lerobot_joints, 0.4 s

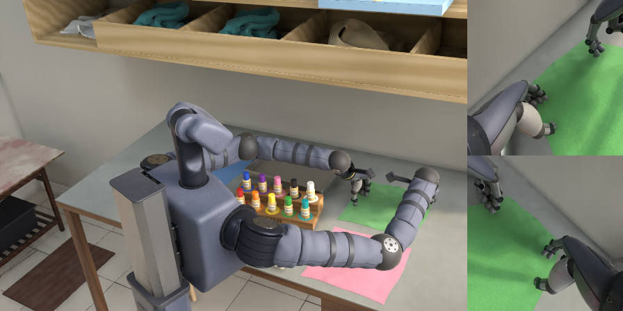R joints 67 34 -52 59 70 -64 -11, 716 -258 21, -3 4 -100, 89 45 0, 49, tips 15 15 124, 23 79 125, 6 79 125, -10 40 66, -22 39 59. L joints 83 -1 -91 63 48 -76 82, 655 -79 17, 1 -5 -100, -98 -18 0, 50, tips 15 -14 124, 21 -79 126, 4 -79 125, -12 -80 122, -27 -82 109. Torso joints 572. Base. Camera -564 -994 1128, 52 68 -52, 76 -65 -10
{"right_j1.pos": 66.8, "right_j2.pos": 34.0, "right_j3.pos": -52.2, "right_j4.pos": 59.3, "right_j5.pos": 70.2, "right_j6.pos": -64.0, "right_j7.pos": -10.8, "right_grip.pos": 51, "right_thumb_x.pos": 14.9, "right_thumb_y.pos": 14.7, "right_thumb_z.pos": 124.4, "right_index_x.pos": 23.4, "right_index_y.pos": 78.8, "right_index_z.pos": 125.1, "right_middle_x.pos": 5.9, "right_middle_y.pos": 79.0, "right_middle_z.pos": 125.1, "right_ring_x.pos": -10.0, "right_ring_y.pos": 40.1, "right_ring_z.pos": 65.8, "right_little_x.pos": -21.6, "right_little_y.pos": 39.4, "right_little_z.pos": 59.3, "left_j1.pos": 83.1, "left_j2.pos": -1.1, "left_j3.pos": -90.5, "left_j4.pos": 63.3, "left_j5.pos": 48.1, "left_j6.pos": -75.9, "left_j7.pos": 82.0, "left_grip.pos": 52, "left_thumb_x.pos": 14.7, "left_thumb_y.pos": -14.2, "left_thumb_z.pos": 124.1, "left_index_x.pos": 20.9, "left_index_y.pos": -79.0, "left_index_z.pos": 125.6, "left_middle_x.pos": 4.1, "left_middle_y.pos": -79.3, "left_middle_z.pos": 125.4, "left_ring_x.pos": -12.4, "left_ring_y.pos": -79.9, "left_ring_z.pos": 121.6, "left_little_x.pos": -27.4, "left_little_y.pos": -81.6, "left_little_z.pos": 109.5, "t1.pos": 572.1, "forward.pos": 0.0, "left.pos": 0.0, "turn_left.pos": 0.0}

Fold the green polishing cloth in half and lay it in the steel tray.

{"right_j1.pos": 66.2, "right_j2.pos": 33.8, "right_j3.pos": -52.2, "right_j4.pos": 58.9, "right_j5.pos": 70.1, "right_j6.pos": -63.3, "right_j7.pos": -11.1, "right_grip.pos": 51, "right_thumb_x.pos": 15.0, "right_thumb_y.pos": 14.5, "right_thumb_z.pos": 124.4, "right_index_x.pos": 23.3, "right_index_y.pos": 78.9, "right_index_z.pos": 125.0, "right_middle_x.pos": 5.8, "right_middle_y.pos": 79.1, "right_middle_z.pos": 125.0, "right_ring_x.pos": -10.0, "right_ring_y.pos": 40.2, "right_ring_z.pos": 65.3, "right_little_x.pos": -21.4, "right_little_y.pos": 39.4, "right_little_z.pos": 59.3, "left_j1.pos": 82.4, "left_j2.pos": -1.5, "left_j3.pos": -90.8, "left_j4.pos": 62.4, "left_j5.pos": 47.7, "left_j6.pos": -75.3, "left_j7.pos": 82.0, "left_grip.pos": 52, "left_thumb_x.pos": 14.7, "left_thumb_y.pos": -13.9, "left_thumb_z.pos": 124.1, "left_index_x.pos": 20.9, "left_index_y.pos": -78.9, "left_index_z.pos": 125.6, "left_middle_x.pos": 4.1, "left_middle_y.pos": -79.2, "left_middle_z.pos": 125.4, "left_ring_x.pos": -12.4, "left_ring_y.pos": -79.7, "left_ring_z.pos": 121.6, "left_little_x.pos": -27.4, "left_little_y.pos": -81.6, "left_little_z.pos": 109.4, "t1.pos": 572.1, "forward.pos": 0.0, "left.pos": 0.0, "turn_left.pos": 0.0}
